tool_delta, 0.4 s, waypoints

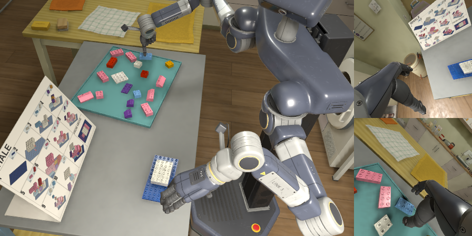R -115 963 1341, 0 100 0, -3 0 100, 73, tips 15 3 124, 24 91 125, 6 91 125, -10 40 66, -21 39 59. L 64 752 402, 0 100 0, 99 0 13, 96, tips 15 12 123, 21 -106 124, 4 -106 125, -13 -107 122, -28 -104 102. Base. Camera 1034, 4 74 67, 100 -5 0

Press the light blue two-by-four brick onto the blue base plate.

R500501507500501501499t500500500i500501500m500500500r500500499l500500500 L500500500500500500500 B500500500
